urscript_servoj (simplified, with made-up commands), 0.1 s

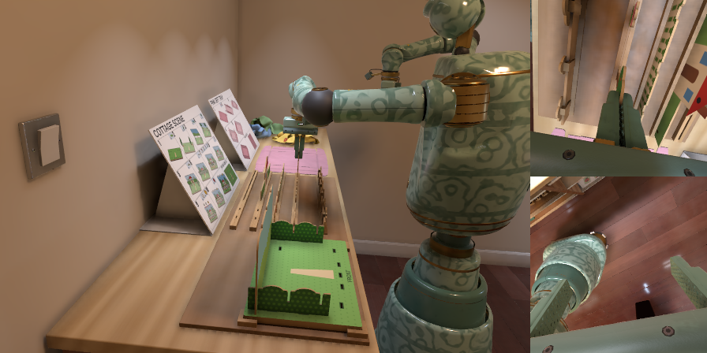R joints 31 120 -19 138 -92 89 -173, 283 -384 231, -1 0 -100, 0 -100 0, 110. L joints 91 14 -86 84 120 -113 34, 503 30 123, 0 1 -100, 96 29 0, 2. Torso joints 318. Base. Camera 143 1210 461, 35 -88 -32, -92 -39 3
right: servoj([0.5366, 2.1026, -0.3310, 2.4046, -1.6000, 1.5528, -3.0150])
right: rq_move(0)
left: servoj([1.5937, 0.2448, -1.4952, 1.4706, 2.1024, -1.9720, 0.5889])
left: rq_move(250)
set_torso([0.318])
set_base([0.000, 0.000, 0.0000])

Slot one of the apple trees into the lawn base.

right: servoj([0.5376, 2.1029, -0.3317, 2.4049, -1.5997, 1.5527, -3.0154])
left: servoj([1.6088, 0.2450, -1.4948, 1.4729, 2.1189, -1.9794, 0.5953])
left: rq_move(255)
